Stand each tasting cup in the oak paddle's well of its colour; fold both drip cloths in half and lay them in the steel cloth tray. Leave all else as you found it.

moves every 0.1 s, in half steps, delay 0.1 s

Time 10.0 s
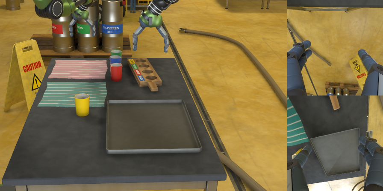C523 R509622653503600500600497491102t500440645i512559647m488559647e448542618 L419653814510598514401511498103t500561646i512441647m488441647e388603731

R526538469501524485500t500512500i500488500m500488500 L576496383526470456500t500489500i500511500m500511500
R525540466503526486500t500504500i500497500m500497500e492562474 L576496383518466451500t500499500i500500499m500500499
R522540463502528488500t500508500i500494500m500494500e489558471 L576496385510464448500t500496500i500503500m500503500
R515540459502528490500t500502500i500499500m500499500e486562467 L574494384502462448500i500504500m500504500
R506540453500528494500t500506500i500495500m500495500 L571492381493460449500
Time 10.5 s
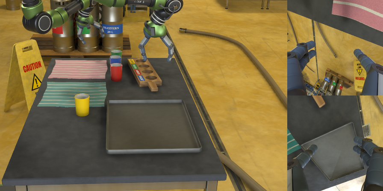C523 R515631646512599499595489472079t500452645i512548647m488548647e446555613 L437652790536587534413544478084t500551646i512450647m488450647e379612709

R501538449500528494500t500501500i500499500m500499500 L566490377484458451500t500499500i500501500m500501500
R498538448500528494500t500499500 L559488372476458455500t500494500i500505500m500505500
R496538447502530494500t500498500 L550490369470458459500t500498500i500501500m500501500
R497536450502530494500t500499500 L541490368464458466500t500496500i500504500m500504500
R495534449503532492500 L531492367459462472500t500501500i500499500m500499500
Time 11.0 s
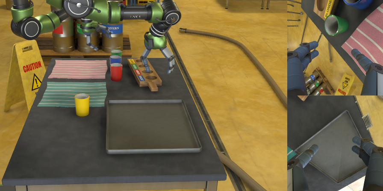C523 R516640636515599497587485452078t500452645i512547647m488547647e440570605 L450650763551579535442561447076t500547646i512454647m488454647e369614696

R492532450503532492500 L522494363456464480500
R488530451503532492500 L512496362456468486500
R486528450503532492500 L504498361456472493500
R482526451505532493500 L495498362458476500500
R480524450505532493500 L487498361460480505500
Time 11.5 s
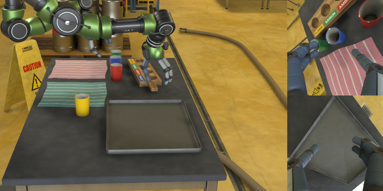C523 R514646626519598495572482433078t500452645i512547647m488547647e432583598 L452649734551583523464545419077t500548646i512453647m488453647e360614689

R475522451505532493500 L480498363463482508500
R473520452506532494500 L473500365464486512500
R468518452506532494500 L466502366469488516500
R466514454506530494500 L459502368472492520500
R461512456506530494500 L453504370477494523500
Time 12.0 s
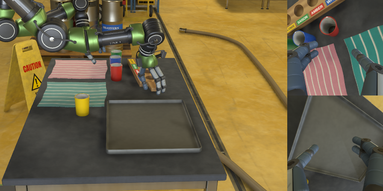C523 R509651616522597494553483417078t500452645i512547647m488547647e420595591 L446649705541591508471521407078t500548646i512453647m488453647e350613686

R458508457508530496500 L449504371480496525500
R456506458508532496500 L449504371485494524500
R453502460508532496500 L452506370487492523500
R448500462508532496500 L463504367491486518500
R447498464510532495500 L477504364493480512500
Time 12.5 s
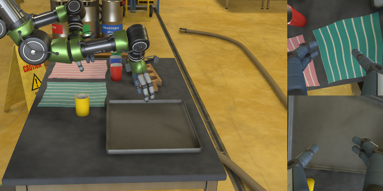C523 R499652607524597494532487406078t500452645i512547647m488547647e406604586 L436650677525597500474507404078t500548646i512453647m488453647e342611692

R444494467510530495500 L494502359494474506500
R444492467511530498500 L506500360496470501500
R443488471511528498500 L515500359495466496500
R444486473511528498500 L520498358493466495500
R446486478510526497500 L520498358494464494500
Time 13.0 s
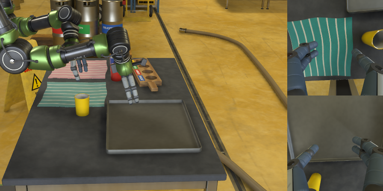C523 R488650600525597497511494401078t500452645i512547647m488547647e391610583 L437650648523597503496504400078t500548646i512453647m488453647e349612701

R449484482509522499500 L520496358494466494500
R457486484507518498500 L518496368494468494500
R464486487507514498500 L516496385494472494500
R475490493504510499500 L510498419495480496500
L506498455
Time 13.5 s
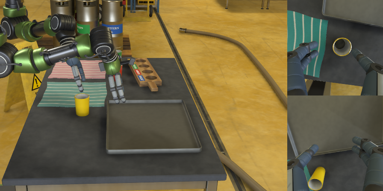C523 R479648597526597499497500400078t500452645i512547647m488547647e380613582 L441650623525597505518501402078t500548646i512453647m488453647e363614696

hold
hold
R497500501
hold
hold
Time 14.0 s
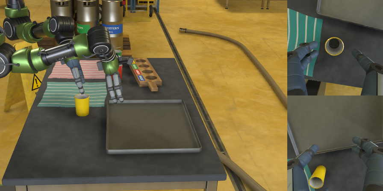C523 R479648597526597499497500400078t500452645i512547647m488547647e380613582 L441650620525597505520500402078t500548646i512453647m488453647e364614695

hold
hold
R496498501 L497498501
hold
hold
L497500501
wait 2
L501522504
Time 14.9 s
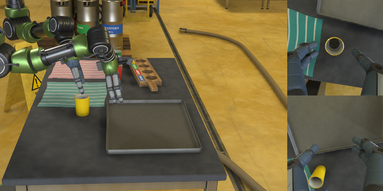C523 R478648597526597499497500400078t500452645i512547647m488547647e379613582 L441650620525597505520500402078t500548646i512453647m488453647e364614695

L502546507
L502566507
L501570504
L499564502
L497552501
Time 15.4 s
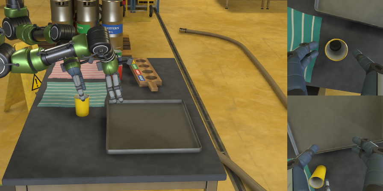C523 R478648597526597499497500400078t500452645i512547647m488547647e379613582 L442660621525597505520500402078t500548646i512453647m488453647e363614696

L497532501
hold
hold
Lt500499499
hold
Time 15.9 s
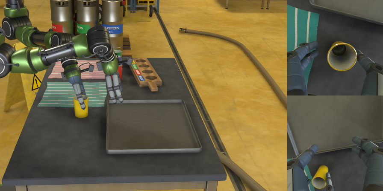C523 R478648597526597499497500400078t500452645i512547647m488547647e379613582 L441666621525597505520500402079t500549646i512453647m488453647e362614696

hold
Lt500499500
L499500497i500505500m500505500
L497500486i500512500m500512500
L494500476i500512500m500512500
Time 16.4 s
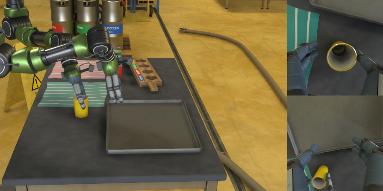C523 R478648597526597499497500400078t500452645i512547647m488547647e379613582 L441666621525597505520500402076t500548645i512456647m488456647e363614696

L493498478i500512500m500512500
Li500512500m500512500
Lt500496501i500501500m500501500
Lt500491500i500502499m500502499
Lt500487499i500503498m500504498
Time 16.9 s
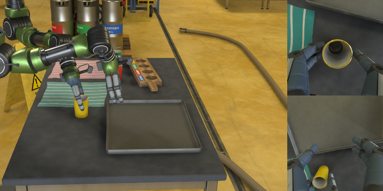C523 R478648597526597499497500400078t500452645i512547647m488547647e379613582 L441666618525597505520500402060t500546646i512470647m488469647e364614695

Lt500485498i500509498m500509498
Lt500488499i500509499m500509499
Lt500489499i500510499m500511499
Lm500511498
R498498499500502500500 L499488504t500488498
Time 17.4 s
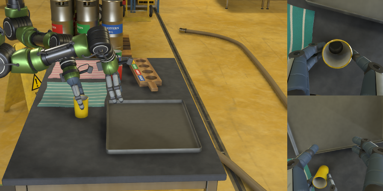C523 R478648597526597499497500400078t500452645i512547647m488547647e379613582 L441666618525597505520500402048t500538645i512473646m488472646e364614695

R498498493500506500500 L497460508
R500498489500512500500 L506432519500496500500
R498500487500518500500 L519414541500488500500
R500500489501524498500 L538416565500482500500
R499500496501528498500 L557430584500480500500
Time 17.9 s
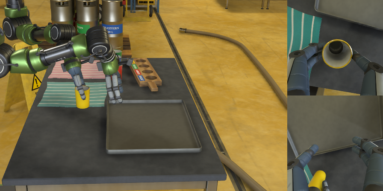C523 R479648595525597497487500401078t500452645i512547647m488547647e378613582 L444653624525597506525500403048t500537645i512473646m488472646e363614695

R501500509500530500500 L570448594500480500500
R502500524500530500500 L581466600503480499500
R502500537500530500500 L585478599503478499500
R502500548500528500500 L588484598503478499500
R501500556501526498500 L590488597500476500500
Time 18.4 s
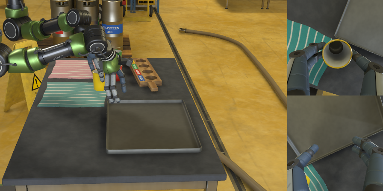C523 R479648599524597492466500406078t500452645i512547647m488547647e376613583 L461646644523597510539500408048t500537645i512473646m488472646e366614693

R502500560501524498500 L594488594501476498500
R501500562501520498500 L597490590501476498500
R502500560500518500500 L601488586503476499500
R502500560500516500500 L605488579501474498500
R502498560500516500500 L610486572500472500500
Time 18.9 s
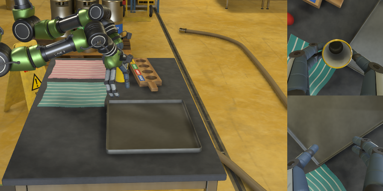C523 R480648612523597488452500412078t500452645i512547647m488547647e376613585 L482644663521597514555500417048t500537645i512473646m488472646e379613689

R502498560500516500500 L614486567500472500500
R500498559501514498500 L617486559501470498500
R499500557501512498500 L619486552501470498500
R499500551500512500500 L623484542501468498500
R501498545500510500500 L617484534501470498500
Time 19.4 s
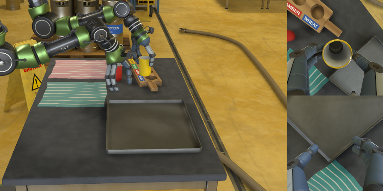C523 R480648624521597485443500418078t500452645i512547647m488547647e379613588 L507642676517597518572500431048t500537645i512473646m488472646e401607688

R500498536 L600486523501476498500
R499498527500504500500 L572488511501482498500
L539492504
R497498508 L515494499
hold
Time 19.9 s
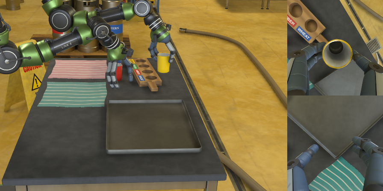C523 R481648630521597484440500420078t500452645i512547647m488547647e381612590 L522640679515597521580500440048t500537645i512473646m488472646e415600687

hold
R498498499
hold
hold
hold
L496498499
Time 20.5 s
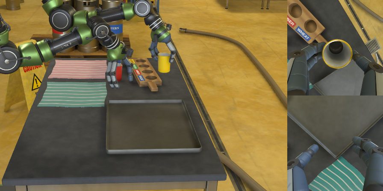C523 R481648630521597484440500420078t500452645i512547647m488547647e381612590 L522640679516597521580500440048t500537645i512473646m488472646e415600687

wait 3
B500502501
B498509504
B496521510
L496498505 B494534516
B493545521
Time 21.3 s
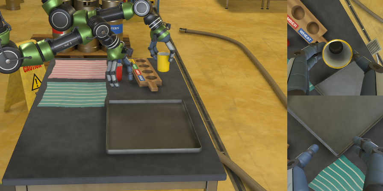C523 R480649637521597486442500419078t500452645i512547647m488547647e381612599 L521640687515596522581500442048t500537645i512473646m488472646e412601697

B491553525
B489558527
B489559528
B489558528
B490554526
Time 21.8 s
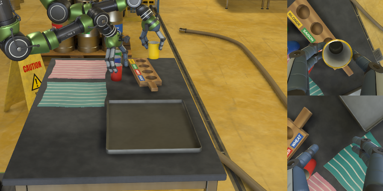C523 R474648682522597487450500413078t500452645i512547647m488547647e379612634 L509640736513597522587500450048t500537645i512473646m488472646e400601735

B491547523
L499496496 B493538519
B495528514
B498516507
hold
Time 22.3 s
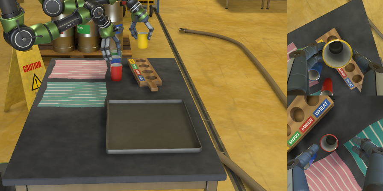C523 R466648713523597488457499410078t500452645i512547647m488547647e376612655 L498640769512597523590499456048t500537645i512473646m488472646e391600757

hold
hold
hold
hold
hold
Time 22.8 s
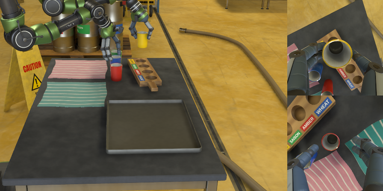C523 R467648712523597489457500410078t500452645i512547647m488547647e376612655 L499640768511597524590500456048t500537645i512473646m488472646e391600756

hold
hold
hold
R509520503 L496528499
R517542512 L492560504498500499500
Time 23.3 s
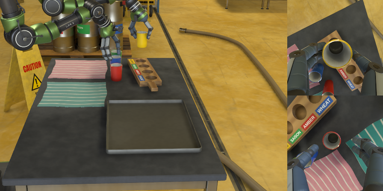C523 R467648713523597489457500410078t500452645i512547647m488547647e376612655 L498640769511597523590500456048t500537645i512473646m488472646e391601757

R517556512 L492584505
R510556508 L494586506i500510497
R501548503 L495570502
R498538499 L496552499
R496530499 L496536499
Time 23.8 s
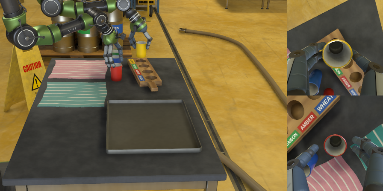C523 R470659715523597488457500410078t500452645i512547647m488547647e378612656 L498657770511597522590499457048t500537645i512473646m488472646e389602757

R496526499 L496530499
R498526499 L498528499
R498524499 L498526499
R499518497 L498516499
L498508499
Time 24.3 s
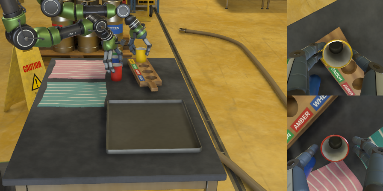C523 R469665715523597489457500410078t500452645i512547647m488547647e377612656 L497663770511597522590499457048t500537645i512473646m488472646e389602757

hold
hold
hold
Rt500504500i500496500m500496500 Lt500491499i500507498m500508498
Rt500512500i500488500m500488500 Lt500497500i500502500m500503500
Rt500512500i500488500m500488500 Lt500501500i500499500m500499500
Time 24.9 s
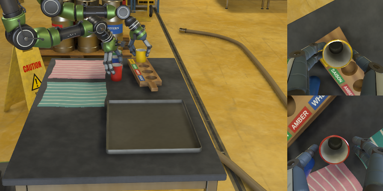C523 R469666715523597489457500410073t500454646i512545647m488545647e377612656 L497664770512597522590499456049t500538645i512473646m488472646e389601757

Rt500512500i500488500m500488500 Lt500502500i500498500m500498500
Rt500512500i500488500m500488500 Lt500503500i500496500m500496500
Rt500501500i500499500m500499500 Lt500503500i500496500m500495500
Rt500504499i500499499m500498499 Lt500511500i500484500m500485500
Rt500509497i500496498m500494498 Lt500509500i500484500m500485500
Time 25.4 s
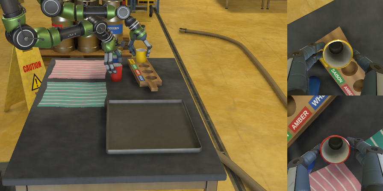C523 R469666715523597489457500410051t500465646i512532647m488534647e377612656 L497664770512597522590499456058t500542645i512468646m488467647e389602757

Rt500511497i500494498m500492498 Lt500504500
Rt500512497i500491498m500489498 Li500494500
R498494499m500488498 L498494499499502502500
R498470499t500511498 L498474499497506501500
R501440503500502500500i500491499 L496452499497510503500
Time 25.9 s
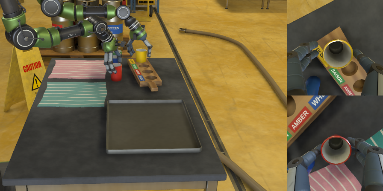C523 R469666715523597489457500410048t500468645i512532646m488534646e377612656 L497664770511597522590500456078t500549645i512454646m488454646e389601757

R518416509500508500500 L484428498494518506500
R539410516500514500500 L468420499490528509500
R564424528500518500500 L447426500488534510500
R587446536500520500500 L428442499487536512500
R599470542500520500500 L411464500487536512500
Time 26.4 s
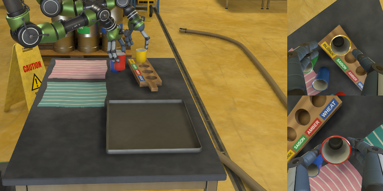C523 R477650718522597487450500414048t500468645i512532646m488533646e387608662 L492650769510598515581501441078t500549645i512453646m488453646e386603759

R607486545500518500500 L403480497486536514500
R608498543501518498500 L399496497486536514500
R602506541501518498500 L403506497487536512500
R583518534501516498500 L420514497490530511500
R561526524501514498500 L441520498490524509500
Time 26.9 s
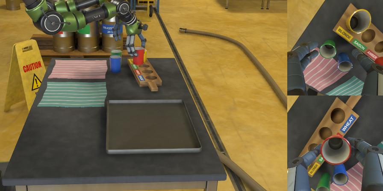C523 R499649727520597484438499422048t500468645i512532646m488533646e407596675 L472647769503600504563501422078t500549645i512453646m488453646e375608761

R534522512 L465516498
L482510498
R502502501 L492502497499502502500
hold
hold
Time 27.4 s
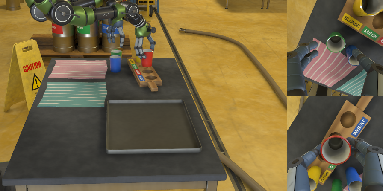C523 R506653730519597483434500425048t500468645i512532646m488533646e411592678 L466650769500600500556500417078t500549645i512453646m488453646e374608761

hold
R505516493501500503500 L498528499
R508532490502500507500 L496552501
R508540490 L496562501
R505534493 L498552499
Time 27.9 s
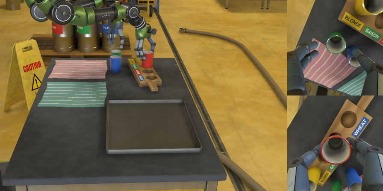C523 R507656729517597483434499425048t500468645i512532646m488533646e414590678 L466655769500600500556500417078t500549645i512453646m488453646e373609761

R499530497 L498540499
R498526499 L497534497
R496526499 L496532499
R496524499 L499528497
R497516497 L499520497
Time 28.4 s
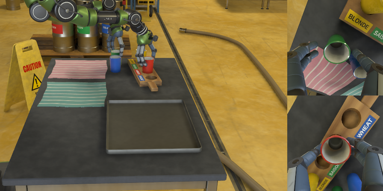C523 R507663729516597483434498425048t500468645i512532646m488533646e415588679 L466664769500600500556500417078t500549645i512453646m488453646e372609761

hold
R497502497
hold
L498498499
hold
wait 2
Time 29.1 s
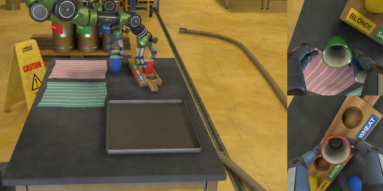C523 R507664729517597484434498425048t500468645i512532646m488533646e416588679 L466666769500600500556500417078t500549645i512453646m488453646e372609761

hold
L500498500
hold
hold
hold
R499498497
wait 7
Rt500510498m500489498 Lt500499500i500501500m500501500
Rt500505499i500496499m500495499 Lt500490500i500510500m500509500
Rt500499500i500501500m500501500 Lt500488500i500512500m500512500
Rt500498500i500502500m500502500 Lt500488500i500512500m500512500
